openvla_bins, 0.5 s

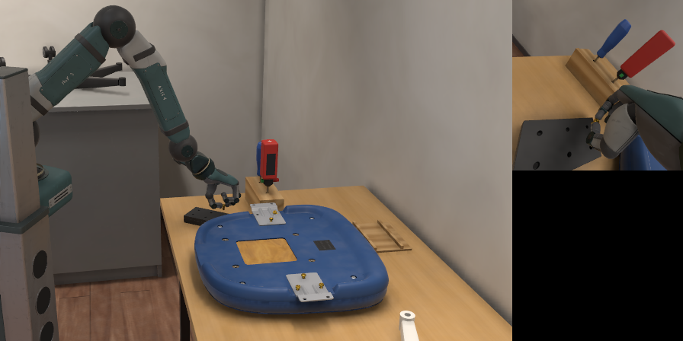R -88 108 1878, 2 93 36, 92 -17 37, 1, tips 17 34 106, 18 57 108, 7 43 71. Base. Camera 787, 3 -94 -34

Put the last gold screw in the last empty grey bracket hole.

151 87 89 126 139 137 0 128 128 128 128 128 128 128 128 128 128 128 128
